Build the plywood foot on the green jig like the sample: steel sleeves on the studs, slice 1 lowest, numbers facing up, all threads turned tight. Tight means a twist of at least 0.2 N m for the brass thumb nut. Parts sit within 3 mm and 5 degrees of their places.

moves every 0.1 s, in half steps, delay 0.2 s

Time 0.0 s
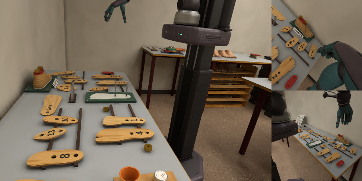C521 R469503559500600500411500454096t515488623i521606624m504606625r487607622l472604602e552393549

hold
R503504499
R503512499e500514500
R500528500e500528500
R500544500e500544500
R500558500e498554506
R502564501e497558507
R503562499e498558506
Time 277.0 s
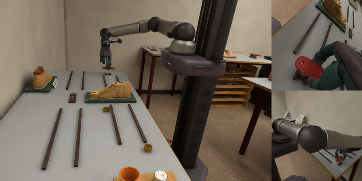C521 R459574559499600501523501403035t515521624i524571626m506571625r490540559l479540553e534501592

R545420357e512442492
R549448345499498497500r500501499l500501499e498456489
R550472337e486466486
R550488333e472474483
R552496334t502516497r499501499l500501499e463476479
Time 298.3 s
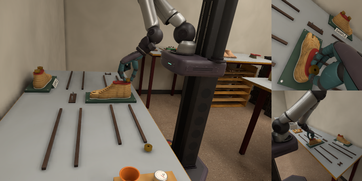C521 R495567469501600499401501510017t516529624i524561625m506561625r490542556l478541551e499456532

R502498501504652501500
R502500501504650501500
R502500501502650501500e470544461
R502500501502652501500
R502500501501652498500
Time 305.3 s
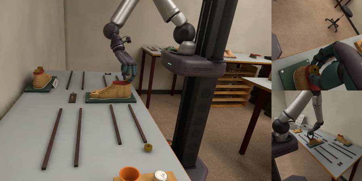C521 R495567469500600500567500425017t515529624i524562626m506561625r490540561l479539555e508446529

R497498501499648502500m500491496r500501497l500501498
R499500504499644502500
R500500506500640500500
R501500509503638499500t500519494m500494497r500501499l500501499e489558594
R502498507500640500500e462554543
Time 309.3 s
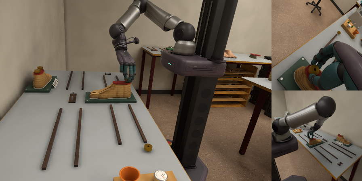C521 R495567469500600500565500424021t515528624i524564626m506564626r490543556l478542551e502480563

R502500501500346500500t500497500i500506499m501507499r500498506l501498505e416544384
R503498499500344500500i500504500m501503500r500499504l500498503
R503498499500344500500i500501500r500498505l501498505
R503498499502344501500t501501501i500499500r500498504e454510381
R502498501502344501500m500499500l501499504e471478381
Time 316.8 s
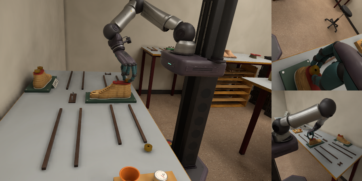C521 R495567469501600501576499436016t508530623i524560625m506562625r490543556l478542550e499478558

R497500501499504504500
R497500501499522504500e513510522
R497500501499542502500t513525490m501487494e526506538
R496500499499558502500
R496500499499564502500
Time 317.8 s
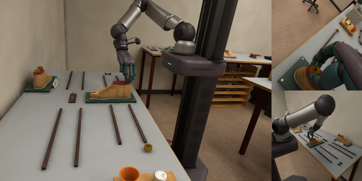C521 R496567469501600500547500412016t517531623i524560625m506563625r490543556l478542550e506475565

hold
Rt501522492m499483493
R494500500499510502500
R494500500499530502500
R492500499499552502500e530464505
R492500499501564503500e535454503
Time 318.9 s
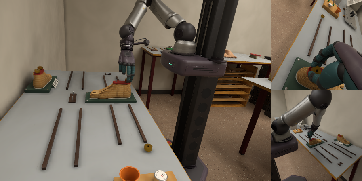C521 R497567469501600500511500401012t519533623i523557624m506564626r490543556l478542550e512467566

hold
Rt498516494i499496498m500484493
R485498501501494503500t499506498i499498499m498493498
R485498501501484503500t500499500i500501500m498500500
R486500499499450502500t500497500i500503500m498502500
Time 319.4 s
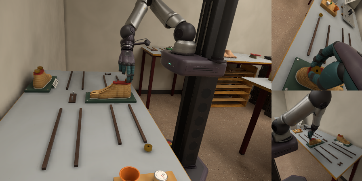C521 R497567469501600500510500401013t519533623i523557624m507565626r490543556l478542550e512467566

R486500497499412502500t500495500i500504500m499504499
R490500498499382502500t497492501i500508500m499505499r500500503l500499501
R494500498499366502500t496492501i499508500m500504499r500498506l501498505
R499498497497362501500t496496501i499508500m501501500r501496505l500498504
R501498498498360499500t497504501i500500501m501495500r500497508l501498508
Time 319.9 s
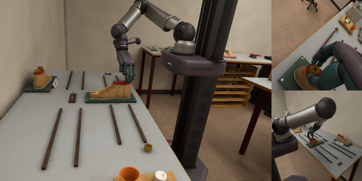C521 R495567469500600501562501421029t518525624i524567625m505571625r490543559l478541552e502483565

R503498499500358500500i500498501m501495500r500499505
R503500499500364500500t500506500m500495500
R501500496501396498500t500506500i500494500m500495500
Rt500505500i500494500m500495500
Rt500500499i500494500m500499500
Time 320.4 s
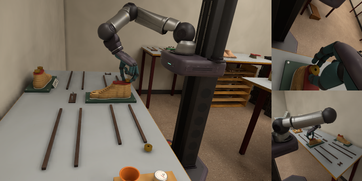C521 R495567469500600500600500500023t515528625i523567626m506565626r490540566l479539560e487490547

Rt500505498i500497499m500497499
Rt501516495i499493497m500493497r500500498l500501498
Rt502523493i499490497m500489496r500500497l501500497
R502498501499508502500i498490497l501500497
R502498501499528502500t501521493r500500497l501501497e511502526
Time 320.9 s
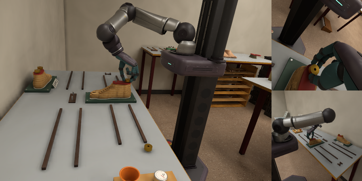C521 R495567469501600500599499512018t516530624i524564625m506563625r490540564l479539558e486491543

R502498501499548502500m499490496r500500497l501500497
R502498501500562500500t502523492i498489496m499489495l500500498
R500498500500558500500t505526490i498488496m499487494r500500497l500500498
R500498500500540500500t507529489i498486495m499485493l500500498
Rr500501497l500501498
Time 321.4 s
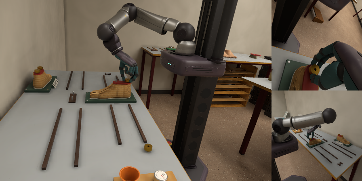C521 R495567469500600500599500483017t512531624i524563625m506563625r490540560l479539554e489490550

Rt509528489l500501498
Rt510528489m500487494r500501498
R502498501
R502498501500504500500
R502498501500522500500t511528489i497486495r500501499l500501499
R502498501500542500500
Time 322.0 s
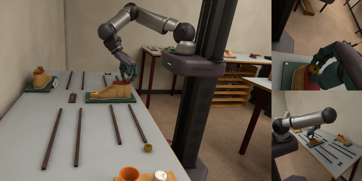C521 R495567469500600500597500474016t511532624i525563625m505562625r490541557l478540552e491489552

R502498501500558500500
R502498501500564500500t512528488i496485494r499502499l500501500e536488551
R500498500499550502500
hold
Rt513528489
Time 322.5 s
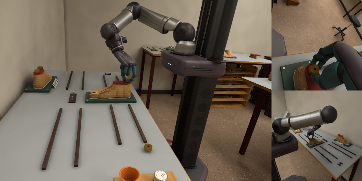C521 R495567469500600501583500444015t512532624i525563625m505562625r490543556l478542551e496487560

hold
hold
hold
R503500503500494500500t507516495i498490497m500495498
R505500504500480500500t500502500i500499500m500500501
R505500504500444500500t499498500i500502500m500503500
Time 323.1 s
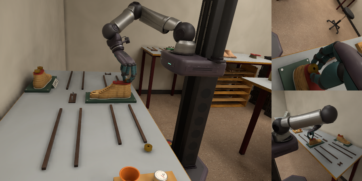C521 R494567468500600500580500440015t513532624i524564625m505560624r490543556l478542551e497487561

R506500502500408500500t500496500i500504500m500504500
R504500501501378498500t501492500i500507500m500508500r500499502l500499501
R504500501501366498500t502492500m501508500r500498504l500499502
R503498499500362500500t502495500i500501500m501505500r501497505l501498505e447516389
R504498500502360501500t502507500i499494500m501496500r500498509l501498508
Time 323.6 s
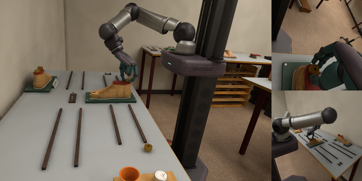C521 R495567469500600500599500486028t513526624i524570626m505567625r490543557l478542551e488490548

R502498501502360501500t501507500m501496501r500499507e469482391
R502498501502368501500i500494500m501496500e489436386
R502498501503404499500t501500500i500494500m500495500e500430416
R504498501503444499500t500499500i500494500m500495500
R501498503i500499500m500498500
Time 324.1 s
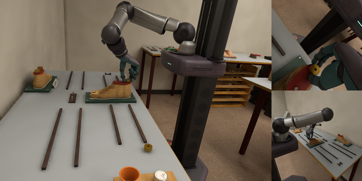C521 R495567469500600499570501572022t515528625i524565626m507566625r490540566l478539560e483485527

Rt500512497i499495498m500497498r500500499l501500499
Rt501523493i498490496m500493496r500500497l501500497
Rt503530489i498486495m499489495
R502498501499512502500i498486495m499488495r500500497
R504498501499532502500i498485495r500500497l501500498
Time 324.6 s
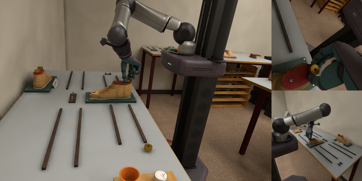C521 R495567469501600500557499582018t515530624i524563625m506563625r490540564l479539558e483482524

R503498503500552500500t502527490m500488495l501500498
R501498503500562500500t501520493i498488496m500491496r500500497l500500498
R502498501500556500500r500500497l500500498
R502498501500538500500t505522492i497489496l500500498
Rt507525491i497488496m500488495r500501497l500501498
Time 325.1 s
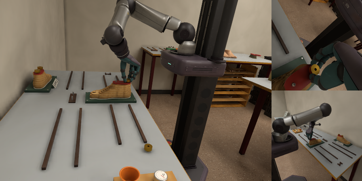C521 R495567469500600500577500564017t512530624i525561625m506563625r490540560l479539555e484482529

Rt509527489i496487495m500487494l500501498
hold
Rr500501499l500501499
R504498500498504499500t510527489l500501499
R503498499498520499500
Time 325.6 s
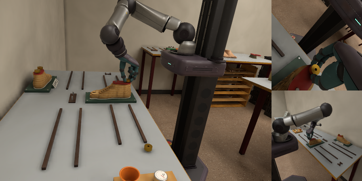C521 R495567469500600501584500554016t511531624i524561625m507563625r490541557l478541552e484482530

R503498499500542500500r500501499e507504533
R503498499500558500500
R503498499500564500500t512527489r499502499
R503498499498548499500
Rt515527489m498486494
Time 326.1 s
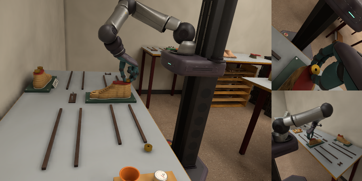C521 R495567469500600501595500531016t509531623i524561625m507564625r490542556l478541551e486482535

hold
R503498497499506502500
Rt516528489i497486495
hold
Ri497483494m500491496
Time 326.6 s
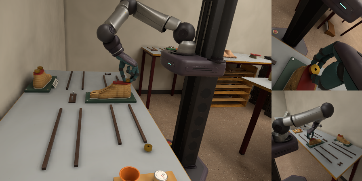C521 R495567468500600500598500519015t512531624i524563625m505561624r490543556l478542551e487482538

R500498504500512500500
R500498504500532500500
R500498504500552500500
R500498506500564500500
R500498506500558500500
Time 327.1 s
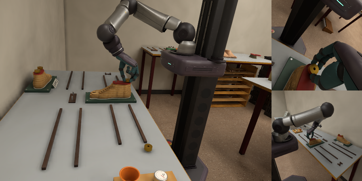C521 R495567468500600500600500507015t512531624i524563626m505560624r490543556l478542551e488481541

hold
Rt517527489i497481493m500494498
R501498509500508500500
hold
hold
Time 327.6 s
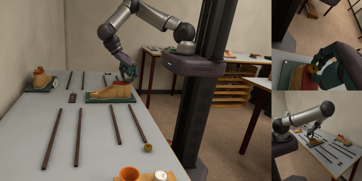C521 R495567467500600500598500482012t511533623i525563626m505557623r490543556l478542551e490480546

Rt513520493i497485495m500497499
Rt505507499i499495499m500499500
Rt500499500i500501500m500501500
Rt501497500i500503500m500503500
Rt502495500i500505500m500505500
Rt505492500i499507499m501510500r500498504l500500503
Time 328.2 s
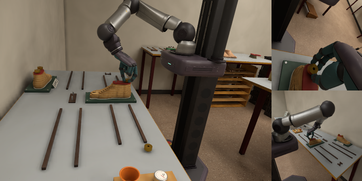C521 R495567468501600500598499481015t509531624i525565626m505559624r490543556l478542551e491480546

Rt505493501i499504500m501511501r500499503l500499503
Rt503496500m502510501r500498507l501498506
R503496499500498500500t502496500i499503500m501506501r500500504
R506476485500488500500r500500503l500500503
R510454463500470500500r500500502l500500502
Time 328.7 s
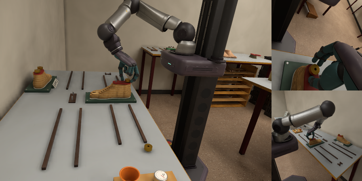C521 R495567469500600500598500481034t514523624i524571626m506572625r490541561l478540556e491480547

R518452426499440502500r500500502e462502399
R526464390499408502500r500500502
R532482369500384500500r500500502l501500501
R535492361500370500500
R535498366500364500500r500499501
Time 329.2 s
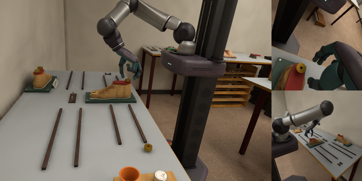C521 R497561457500600500599500516038t515520624i523574625m507574625r490541564l478540559e484481526

R534500369500360500500e517512281
R533500376501360503500e553472287
R532498379501360503500e583442303
R531496381499360502500e604428326
R530496385500360500500e609436353
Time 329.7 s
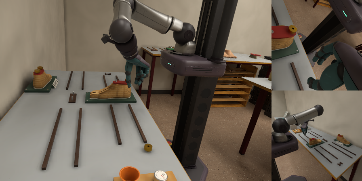C521 R503561430500600500545500589038t515520624i523574625m507574625r490540566l479540559e488480482

R528496384500360500500e596458385
R528498384500358500500
R529504381499358502500
R530514379497358501500
R530534379497358501500
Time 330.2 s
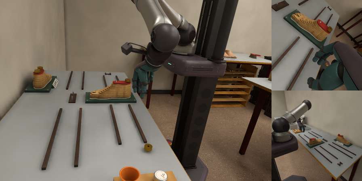C521 R509561406501600500452500588038t515520624i523574625m507574625r490540566l479540559e505472459

R531554381500360500500
R529574387500366500500
R528588395498380499500
R524588417498410499500
R518578438497440501500
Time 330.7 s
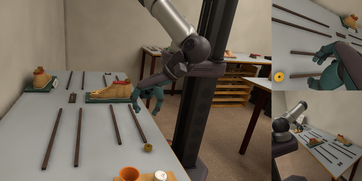C521 R514569382500600501401500512038t515520624i523574625m507574625r490540566l479540559e510477452

R512552464
R507530483496486499500
hold
hold
hold
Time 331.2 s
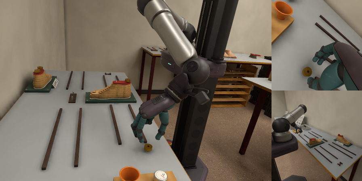C521 R517582372500600501403500477038t515520624i523574625m507574625r490540566l479540559e510483448

hold
hold
hold
R500498504
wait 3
R499514502
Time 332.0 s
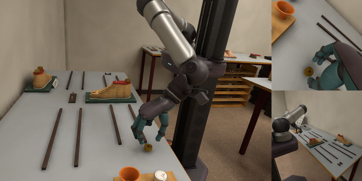C521 R517582372500600500403500477038t515520624i523574625m507574625r490540566l479540559e510483448

R499532502t500504501i500495500m500496501
R499542502
R499540502i500495500m500495500
R501528503t500505500i500495500m500494500
Rt500505500i500495500m500494500
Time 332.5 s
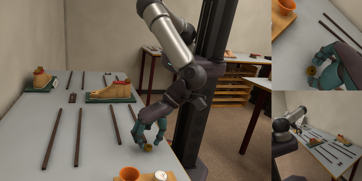C521 R517588372500600500403500477031t515524625i523569625m507570626r490540566l479540559e510487447

Rt500505500i500495500m500494500
Rt500505500i500495500m500494500
Rt500500499i500499500m500494500
Rt500504499i500498499m500498499
Rt501512497i499495499m499496498r500500498l500500499
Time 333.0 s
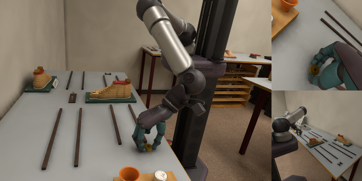C521 R517589372500600500403500477021t515527625i524564626m507562626r490540566l479540559e510488446

Rt501518495i499493498m499495497r500500497l500500497
Rt501514496i499494498e511492494
Ri499493498r500500497e529472486
Rt500513497m500493497r500500497l501501498e551452479
Rl501501498e566444474
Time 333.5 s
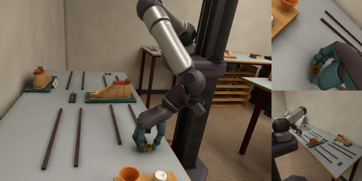C521 R517590372500600500403500477018t516529624i523563625m506562625r490540563l478540556e511486446

Rt500514496i499492498r500500497l501501498e575444473
Rt501515496l500500498e577450474
Rr500501497l500500498e580454475
Rl500500498e582462476
R499494502t501516495r500501498l500501498e578464481
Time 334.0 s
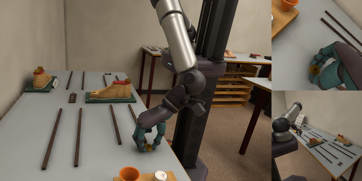C521 R517590372500600500403500477018t515529624i524563626m506562625r490540559l478541553e525475441

R496470509500496500500r500501498e554456500
R493444519500488500500m500493497
R483412543499468502500t501516495i499491497r500501499
R476396566499446502500
R468388588500426500500t501517495m500492497r500501500
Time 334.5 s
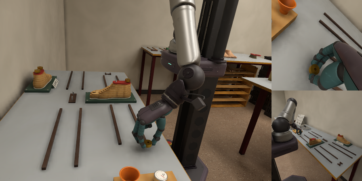C521 R516583374500600500404500471018t515530624i524563626m506562625r490542556l478542551e535464443

R465392600500414500500
R462406608500406500500t501518495i498491497
R463424612500404500500
R463448617502402501500
R464468621502404501500
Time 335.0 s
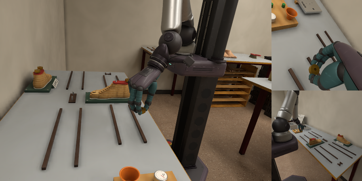C521 R508563392500600499435499424018t515529624i524563625m507562625r490543556l478542551e531441469

R463484623501404498500
R458494623501404498500
R457498623501402498500
R457498623500400500500e455514572
R456498624498400499500e459518557
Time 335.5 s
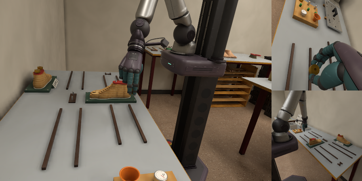C521 R500559416500600500496500400018t515530625i524563625m507562625r490543556l478542551e519438494

R452498629499400497500
R450500635501402498500
R445500642501402498500
R445500642501410498500t503518494
R446502640501420498500
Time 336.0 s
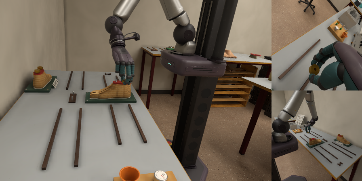C521 R491559441499600500561500421018t515530625i524563625m507562625r490543556l478542551e511441504

R453504621501440498500
R462506597502460501500
R475506563
hold
hold
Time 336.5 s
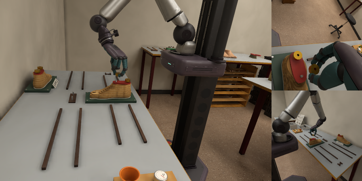C521 R482560465500600500587500451018t516530624i524563626m507562625r490543556l478542551e506445511

Rt500517495i498490497
R500500500500500500500
hold
R500506500501500498500t501519494i498489497m499490496
R497520501501500496500t502520494e483516489
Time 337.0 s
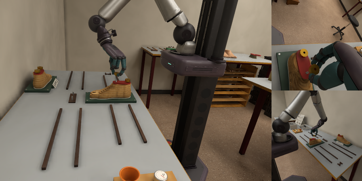C521 R482560466500600500588500452018t515530624i524563625m507562625r490543556l478542551e506446511

R497528501i498489496
R497528501500500496500
R500522500
R502516501
R502512501
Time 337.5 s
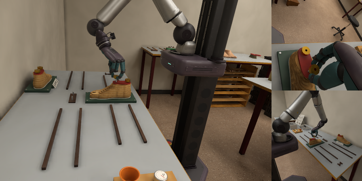C521 R481564465503600501588498452017t516529625i523563625m506561625r490543556l478542551e502449510

R501510503
R501508503500512500500
R499504502500538500500t501521493
R499500502500572500500
R499498504499606502500
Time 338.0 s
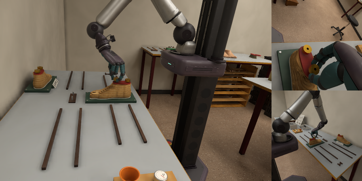C521 R481567465503600501584498446017t516530624i523563625m506562625r490543556l478542551e502450510

R499498504499630502500e553454546
R499498502499644502500
R499498504500642500500
R499498504500626500500
R499498504500610500500t499521493m500492496
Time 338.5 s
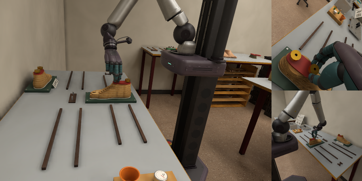C521 R481567465502600498517498401017t516529625i523563625m506561625r490543556l478542551e511442520

R499502504500594500500
R503506503500572500500
R505502504501550498500i499490497m499493497
R502496505501536498500
R500494504500532500500
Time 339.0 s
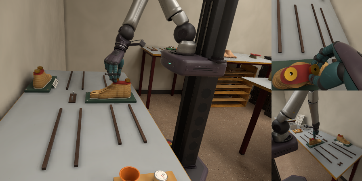C521 R481567465501600498455498411017t513529624i523562625m507561625r490543556l478542551e513447542

R497494503499532502500e486594596
R497496503499530504500t504519494i498489497m500490496
R497496503499530502500
R497496501499530502500
R497496501499530502500e485540518
